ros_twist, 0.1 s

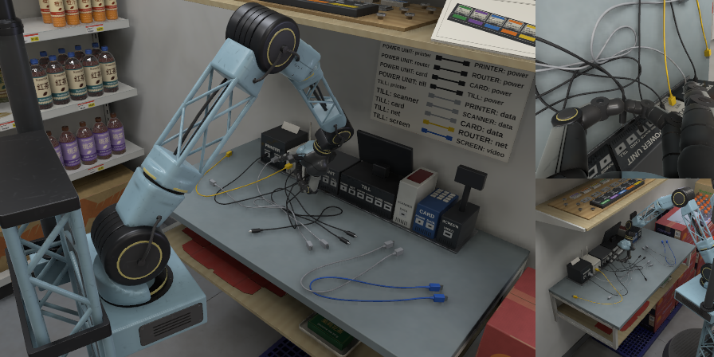R 688 259 83, -6 47 -88, 19 87 45, 0, tips 0 -13 159, 30 103 173, 0 8 161, -30 95 176. Base. Camera -126 -818 851, 47 73 -49, 85 -53 2

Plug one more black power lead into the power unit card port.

twist: {linear: {x: 0.097, y: -0.003, z: -0.027}, angular: {x: 0.07, y: -0.09, z: 1.11}}
gripper: {position: 0.000}
thumb: {thumb_x: 0.000, thumb_y: 0.000, thumb_z: 0.000}
index: {index_x: 0.000, index_y: 0.000, index_z: 0.000}
middle: {middle_x: 0.000, middle_y: 0.000, middle_z: 0.000}
ring: {ring_x: 0.000, ring_y: 0.000, ring_z: 0.000}
cmd_vel: {linear: {x: 0.000, y: 0.000}, angular: {z: 0.00}}
